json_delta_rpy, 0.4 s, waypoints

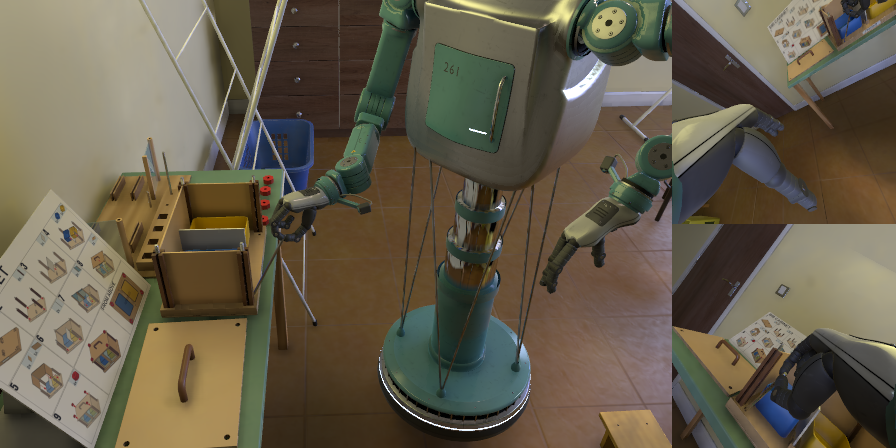R 534 -132 885, 63 -1 -78, 76 -20 62, 0, tips 17 36 106, 19 53 108, 6 44 67. L 293 380 981, 0 1 -100, -97 26 0, 96, tips 15 12 123, 21 -106 124, 4 -106 125. Base. Camera 1085 667 1597, -55 -61 -57, -75 67 -1

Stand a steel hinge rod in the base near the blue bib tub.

{"right": {"position": {"x": 12.0, "y": -2.7, "z": 1.3}, "rotation": {"roll": 1.2, "pitch": 2.7, "yaw": -1.2}, "thumb": {"thumb_x": 1.0, "thumb_y": 3.5, "thumb_z": -1.6}, "index": {"index_x": 1.0, "index_y": -3.3, "index_z": -2.4}, "middle": {"middle_x": -0.1, "middle_y": 0.0, "middle_z": 0.4}}, "left": {"position": {"x": 0.0, "y": -0.1, "z": 0.0}}, "base": {"forward": 0.1, "left": 0.1, "turn_left": 0.0}}
